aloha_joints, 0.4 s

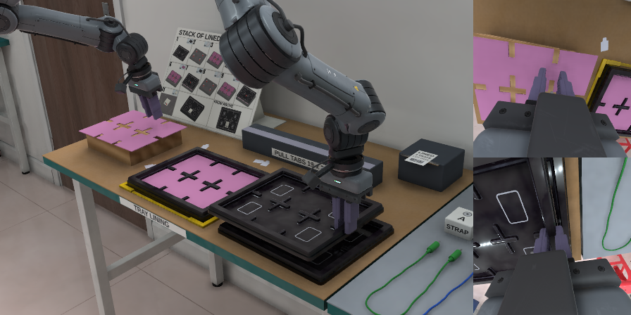R joints -42 45 7 99 -50 -39 66, 159 -461 65, 0 -1 -100, -3 -100 1, 15. L joints -27 40 -13 113 -38 -56 70, 268 299 102, 21 0 -98, 0 -100 0, 24. Torso joints 652. Base. Camera -727 -1087 732, 62 66 -42, 70 -71 -7
[-0.474, 0.700, -0.226, 1.967, -0.661, -0.973, 1.224, 0.25, -0.729, 0.782, 0.121, 1.731, -0.869, -0.674, 1.150, 0.16, 0.652, 0.000, 0.000, 0.000]

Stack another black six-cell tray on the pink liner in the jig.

[-0.474, 0.700, -0.226, 1.967, -0.662, -0.973, 1.224, 0.25, -0.687, 0.688, 0.000, 1.866, -0.852, -0.858, 1.215, 0.00, 0.652, 0.000, 0.000, 0.000]
